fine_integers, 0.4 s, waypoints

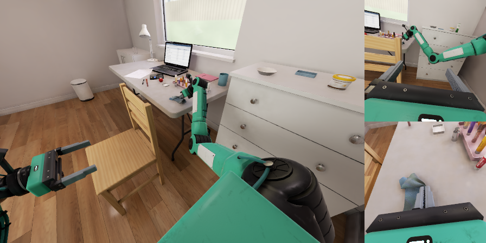R 767 -584 760, 75 9 -65, 12 -99 0, 2. L 496 22 852, -3 -100 -8, -100 3 -2, 110. Camera 121 -56 1178, 60 -50 -62, -64 -77 0
76693,-58433,76033,-28075,-1724,-12892,217,49575,2192,85193,12351,-12951,11585,11000

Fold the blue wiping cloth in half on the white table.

76691,-58291,76077,-28073,-1714,-12888,31,49581,2200,85193,12341,-12952,11598,11000
